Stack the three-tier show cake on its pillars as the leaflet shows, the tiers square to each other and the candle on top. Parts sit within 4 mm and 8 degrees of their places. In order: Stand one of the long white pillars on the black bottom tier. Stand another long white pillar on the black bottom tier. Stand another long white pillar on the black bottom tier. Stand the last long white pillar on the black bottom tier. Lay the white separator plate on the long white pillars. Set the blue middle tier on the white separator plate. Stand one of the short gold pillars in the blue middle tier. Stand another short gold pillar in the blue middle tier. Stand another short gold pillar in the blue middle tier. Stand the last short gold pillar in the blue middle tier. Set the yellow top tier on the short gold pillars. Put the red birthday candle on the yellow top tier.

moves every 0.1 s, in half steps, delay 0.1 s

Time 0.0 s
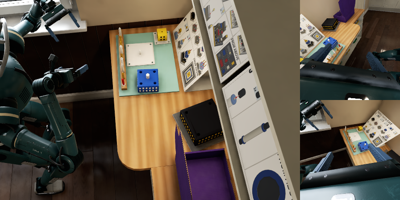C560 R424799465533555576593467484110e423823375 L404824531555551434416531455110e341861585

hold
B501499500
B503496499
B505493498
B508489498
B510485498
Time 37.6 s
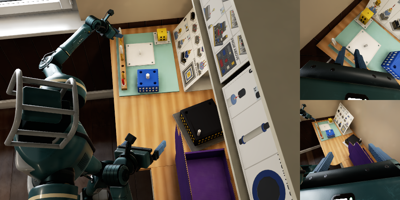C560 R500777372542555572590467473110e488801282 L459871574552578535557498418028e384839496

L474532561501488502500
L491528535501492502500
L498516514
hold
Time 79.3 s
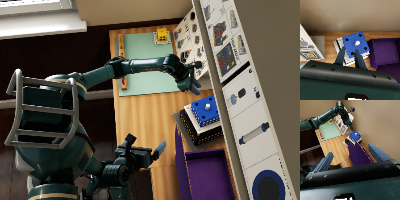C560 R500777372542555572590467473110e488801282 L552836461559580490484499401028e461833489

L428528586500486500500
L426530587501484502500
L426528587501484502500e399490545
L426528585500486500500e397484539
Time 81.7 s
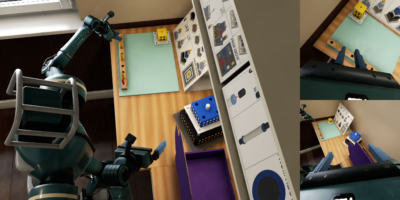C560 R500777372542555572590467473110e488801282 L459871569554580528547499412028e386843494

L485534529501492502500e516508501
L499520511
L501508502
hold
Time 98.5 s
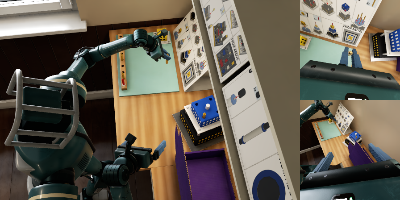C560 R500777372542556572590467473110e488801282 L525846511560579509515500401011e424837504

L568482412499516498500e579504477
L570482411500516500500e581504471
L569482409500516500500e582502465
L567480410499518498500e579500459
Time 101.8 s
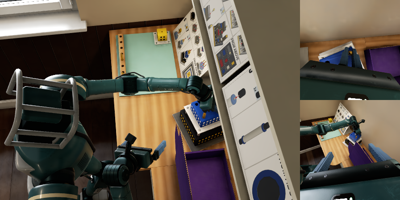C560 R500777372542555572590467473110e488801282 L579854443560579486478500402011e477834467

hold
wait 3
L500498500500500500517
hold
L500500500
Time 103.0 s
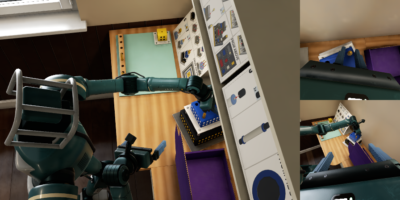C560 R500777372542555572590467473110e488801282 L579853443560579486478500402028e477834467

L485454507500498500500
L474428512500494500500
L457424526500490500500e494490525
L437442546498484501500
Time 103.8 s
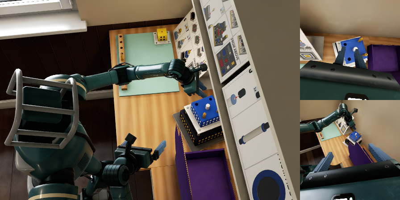C560 R500777372542555572590467473110e488801282 L558837458561579496493499400028e469835480

L415532573500482500500e415530553
L415532573501482502500e411526548
L415532573500482503500
L413532574500482503500
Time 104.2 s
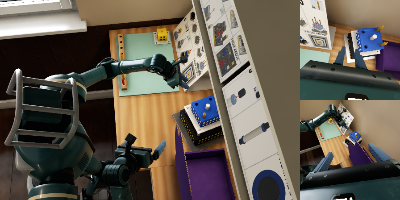C560 R500777372542555572590467473110e488801282 L540843473561579504507499400028e451841492

L413532574500482503500
L413532574500482503500e393498535
L415532573501482502500e393500522
L415532573500482500500e393506509
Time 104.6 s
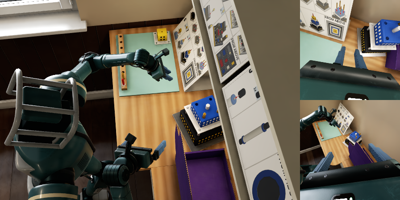C560 R500777372542555572590467473110e488801282 L522849488559580511520499402028e429841501

L415532573498482501500e400514494
L413532574500482503500e407522481
L412532573501482502500e413528469
L412532573501482502500e419528461
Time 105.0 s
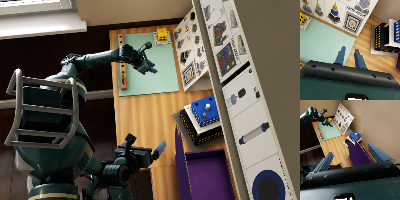C560 R500777372542555572590467473110e488801282 L504855504557580518532499405028e408844500

L412532573500482503500
L412534576500482503500
L411534574500480503500
L412532573500480503500
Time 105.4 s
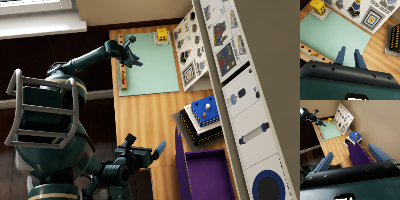C560 R500777372542555572590467473110e488801282 L486862519554580525544499410028e391849491

L412532573501482502500
L414534572501482502500
L418538571501482502500
L426544567501482502500
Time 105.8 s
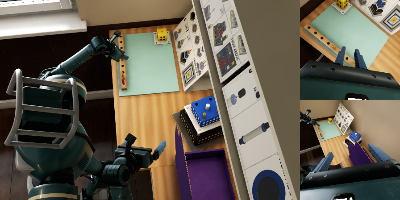C560 R500777372542555572590467473110e488801282 L467868534549581532555499417028e380851482

L445544553500486500500
L470538533500490500500
L489526516
L499512506501498502500
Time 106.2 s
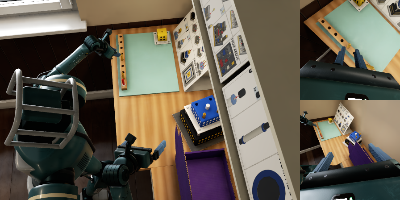C560 R500777372542555572590467473110e488801282 L457877544546581536563499422028e376852478

hold
hold
L506508501
L512518506
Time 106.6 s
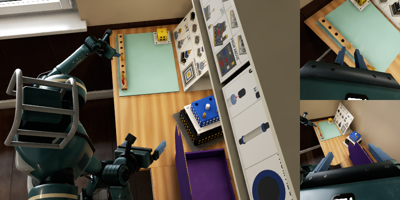C560 R500777372542555572590467473110e488801282 L458878545546581537563500422028e377853477

L520530513
L523538517
L522540516
L517534512
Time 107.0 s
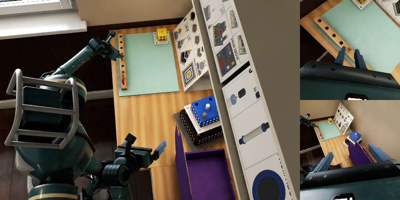C560 R500777372542555572590467473110e488801282 L462885548546581537563500422028e380854479

L513524510
L509518508500500500480
hold
L501502502
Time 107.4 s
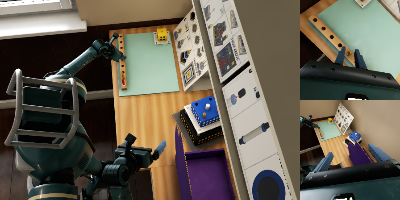C560 R500777372542555572590467473110e488801282 L464890550546581537563500422024e383855480

hold
hold
hold
L500500500500500500496
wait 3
L500484500
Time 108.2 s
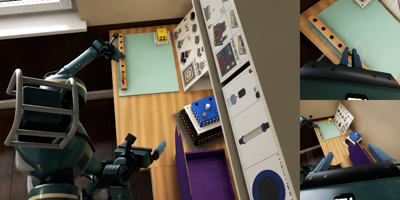C560 R500777372542555572590467473110e488801282 L464890550546581537563500422011e383855480

L500462500
L502432499
L506408495
L521396489500502500500
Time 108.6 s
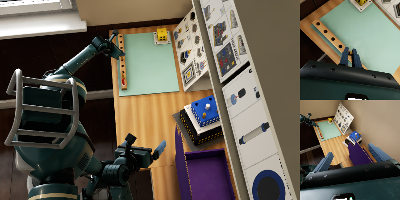C560 R500777372542555572590467473110e488801282 L464882550546581537563500422011e383853482

L538400481
L561418468500502500500
L580438456500504500500
L592458449
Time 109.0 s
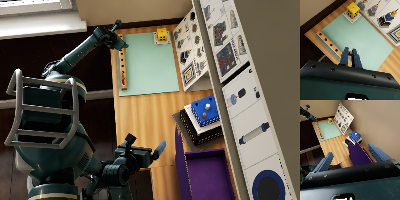C560 R500777372542555572590467473110e488801282 L472861545546581536562500422011e387847491

L597472446499502498500
L598478440499504498500
L596478438
L594478435499504498500e571466533
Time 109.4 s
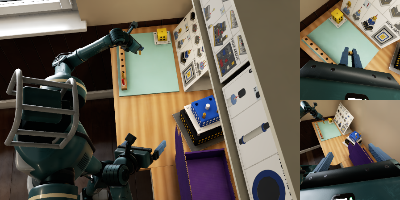C560 R500777372542555572590467473110e488801282 L492854533547581535560500420011e400841500

L593480431499504498500e578464529
L589480426499504498500e581466521
L585480424499504498500e587478508
L585480420499504498500e595500490
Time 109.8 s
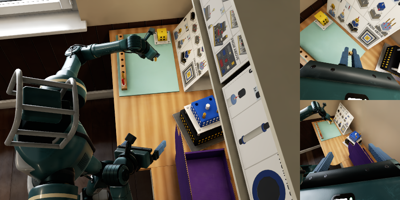C560 R500777372542556572590467473110e488801282 L512850519547581534559500419011e416833507

L582480417499506498500e599516474
L578478417500518500500e591516468
L575480420502530499500
L571482422499536498500
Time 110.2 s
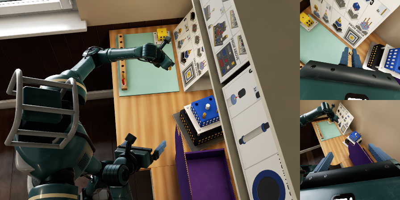C560 R500777372542556572590467473110e488801282 L529846502549581531554500416011e437834503

L568484425499538498500
L568482425499540498500
L568482425500540500500
L568482425500540500500
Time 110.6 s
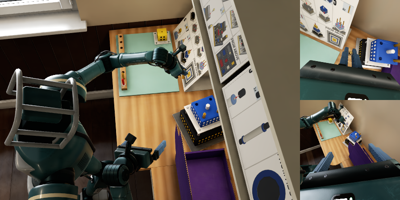C560 R500777372542555572590467473110e488801282 L544842486556581517529500404011e451834496

L565482427499540498500
L563484428499538498500
L557484433500536500500
L544488449500526500500
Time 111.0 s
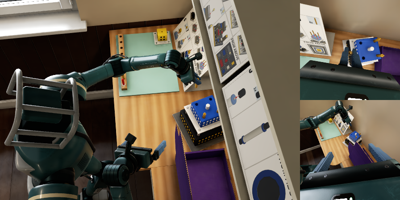C560 R500777372542555572590467473110e488801282 L558838470558581500500499400011e463831488

L527492466499516498500
L512496486499508498500
L503498498
hold
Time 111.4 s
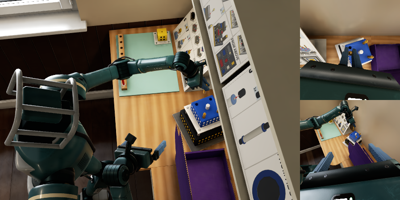C560 R500777372542555572590467473110e488801282 L564836462558581491486499401011e470829484

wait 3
L500502500
hold
L500502500
hold
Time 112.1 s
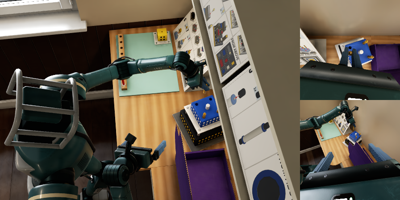C560 R500777372542555572590467473110e488801282 L565836462558581491486499401011e469829484

hold
L512502496
L525506490
L536518485
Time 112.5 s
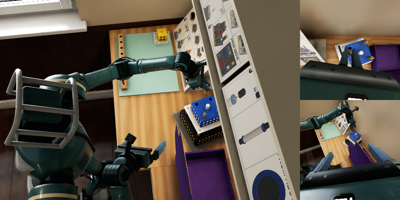C560 R500777372542555572590467473110e488801282 L566837462558581491486499401011e470829483

L539530485e521504469
L525534490
L508530497
L498528501502500499500
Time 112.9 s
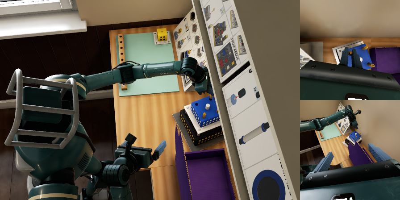C560 R501777372542555572590467473110e488801282 L573843459558581491486499401011e474829478

L498528501
L500534500
L500538500
L500532500
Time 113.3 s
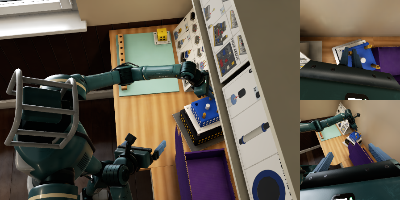C560 R500777372542555572590467473110e488801282 L572850459558581491486500401011e472832478

L500522500
L500510500
L500504500
hold
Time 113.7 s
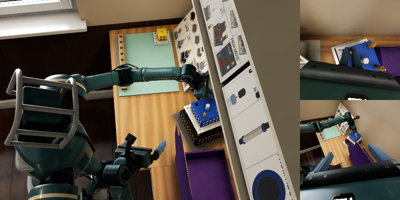C560 R500777372542555572590467473110e488801282 L572854459558581491486500401011e471834478

hold
L500502500500500500517
hold
hold
hold
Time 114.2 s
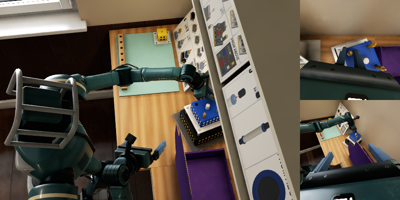C560 R500777372542555572590467473110e488801282 L572854459558581491486500401027e471834478

L500498500
hold
L498492501
L494480502
L487456503500498500500
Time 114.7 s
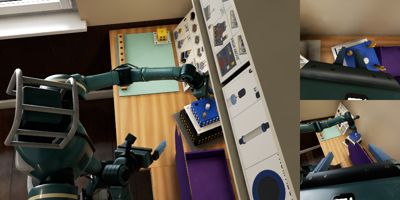C560 R500777372542555572590467473110e488801282 L572853460558581491486500401028e471834478

L476432506498496501500
L458426515498492501500
L435442530500486503500e474498535
L417472539500484503500
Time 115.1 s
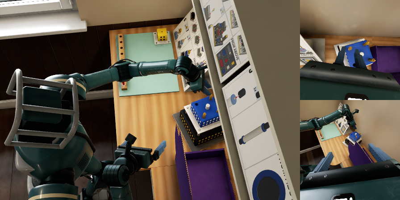C560 R500777372542555572590467473110e488801282 L565839462558581494490499400028e470830482

L409502545500484503500
L405520548500484503500
L405532548500484503500
L406536545500484503500
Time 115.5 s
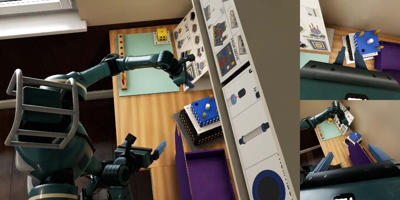C560 R500777372542555572590467473110e488801282 L545840471558582501502499400028e457834493

L406538545500484503500e400510544
L405538548500484503500e395502541
L405538548500484503500e389488540
L407536546500484503500e390484531
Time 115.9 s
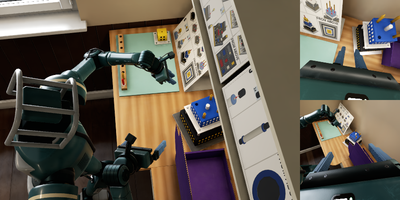C560 R500777372542555572590467473110e488801282 L525847481556582507514499401028e436836502

L410534544500486503500e396512507
L410536544500486503500e402534484
L407538546500484503500e398540473
L404538549500482503500
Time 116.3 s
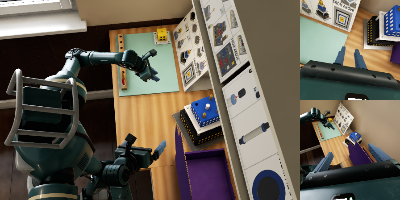C560 R500777372542555572590467473110e488801282 L506854490554583513524499403028e413837505

L403538547500482503500
L403536547500482503500
L403536547501484504500
L404538549501484504500
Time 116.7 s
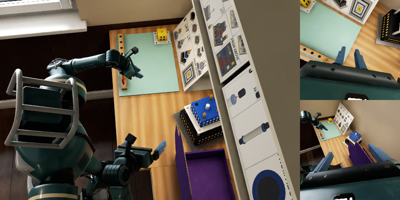C560 R500777372542555572590467473110e488801282 L486861500552584518536498407028e391845495

L404542549501482502500
L407544546501482502500
L417548543500484503500
L437550536500488503500
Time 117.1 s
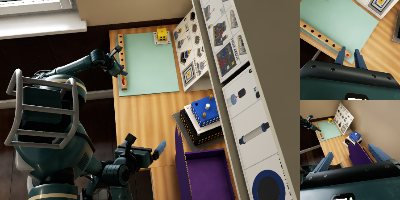C560 R500777372542555572590467473110e488801282 L467870510548584525547499412028e373849479

L464542522501492502500
L487528513501494502500
hold
L500504500
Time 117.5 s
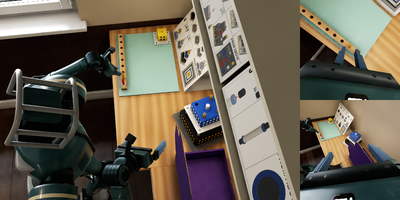C560 R500777372542555572590467473110e488801282 L460878514546584528552500415028e367849471

hold
hold
hold
L506508501
L511518504
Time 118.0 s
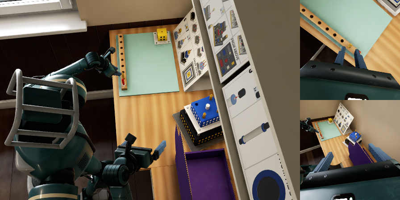C560 R500777372542555572590467473110e488801282 L460878514546585528552500415028e367849471

L517532509
L523542513
L523540513
L519534511
